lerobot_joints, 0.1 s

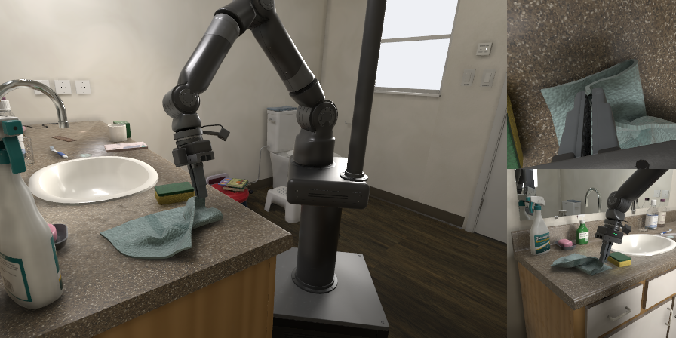R joints -30 34 27 106 8 42 -3, 344 474 861, -26 22 -94, -72 61 34, 5. Camera 135 1127 1139, 12 -95 -30, -99 -13 2
{"j1.pos": -29.6, "j2.pos": 34.0, "j3.pos": 26.8, "j4.pos": 106.2, "j5.pos": 7.6, "j6.pos": 42.2, "j7.pos": -3.1, "grip.pos": 4}

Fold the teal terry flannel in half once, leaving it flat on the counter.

{"j1.pos": -29.6, "j2.pos": 33.9, "j3.pos": 26.8, "j4.pos": 106.2, "j5.pos": 7.6, "j6.pos": 42.2, "j7.pos": -3.1, "grip.pos": 6}
